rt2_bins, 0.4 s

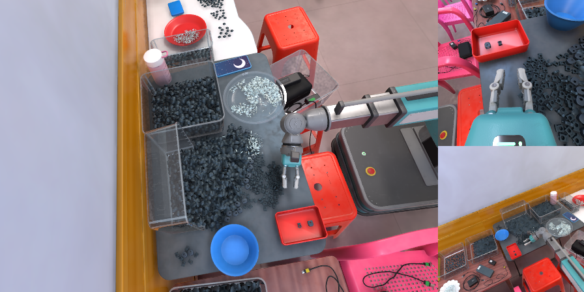R 719 182 53, 16 87 -47, 98 -18 0, 21. Camera 893 387 865, 4 -42 -91, -99 11 -10

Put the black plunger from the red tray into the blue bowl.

0 123 197 128 128 128 163 179
